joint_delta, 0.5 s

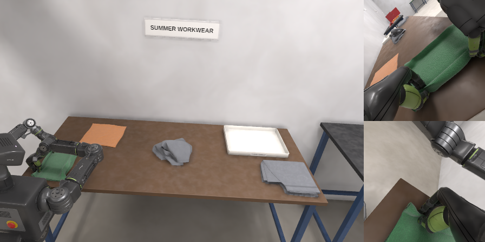R joints 95 12 -91 97 96 -52 -4, 388 132 20, 1 0 -100, 3 100 0, 4, tips 14 32 125, 22 50 126, 3 51 127, -13 48 122, -28 49 109. L joints 78 27 -58 57 101 -89 -63, 578 138 20, 0 -3 -100, 3 100 -3, 0, tips 17 -46 120, 16 -63 126, 3 -57 125, -12 -54 122, -28 -56 109. Torso joints 235. Base. Camera -759 -790 1154, 85 5 -52, 8 -100 5

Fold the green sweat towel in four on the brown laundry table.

R515501518499517482501496t507545477i496476488m502484492r500499499l500500500 L522503493508503491519500t503473484i504525490m502510495r500501499l500501500
